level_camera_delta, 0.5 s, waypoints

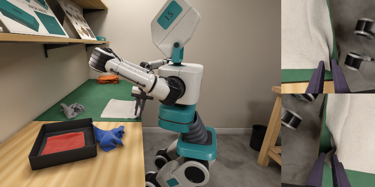R -11 412 1141, -18 98 -12, -98 -18 -1, 18. L -6 411 876, -18 98 12, 98 17 2, 18. Base. Camera 443, 1 31 95, 100 -2 0

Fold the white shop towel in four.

R488481502501501496509 L486481502499501496511 B500500500
